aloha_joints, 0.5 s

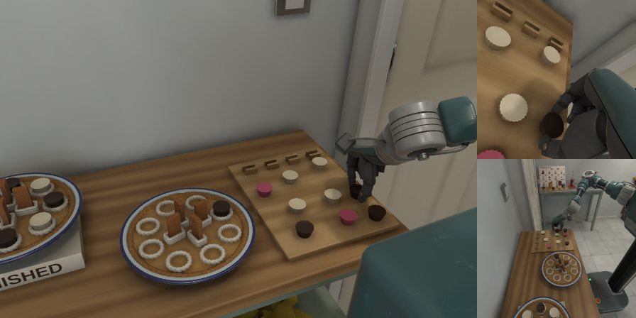R joints 103 67 -122 126 -139 66 -91, 489 -241 31, 2 -1 -100, 97 -25 2, 18, tips 15 23 124, 16 69 126, 7 43 74, -10 40 66, -21 39 59. Torso joints 667. Base. Camera 0 232 528, 76 -33 -56, -40 -92 0
[1.804, 1.172, -2.132, 2.206, -2.425, 1.147, -1.584, 0.19, 0.015, 0.023, 0.124, 0.016, 0.069, 0.126, 0.007, 0.043, 0.074, -0.010, 0.040, 0.066, -0.021, 0.039, 0.059, 0.667, 0.000, 0.000, 0.000]

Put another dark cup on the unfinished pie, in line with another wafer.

[1.812, 1.172, -2.136, 2.207, -2.421, 1.147, -1.586, 0.00, 0.016, 0.033, 0.123, 0.016, 0.058, 0.123, 0.007, 0.043, 0.071, -0.010, 0.040, 0.063, -0.021, 0.039, 0.057, 0.668, 0.000, 0.000, 0.000]
